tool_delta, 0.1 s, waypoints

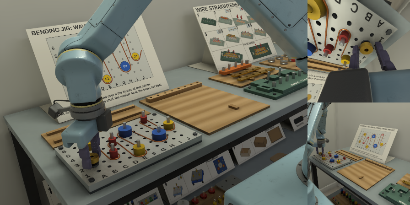R -146 324 555, 1 100 1, -25 1 -97, 35. Camera 368, -2 37 93, 100 6 0

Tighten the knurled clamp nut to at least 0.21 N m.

R500502500500500500465
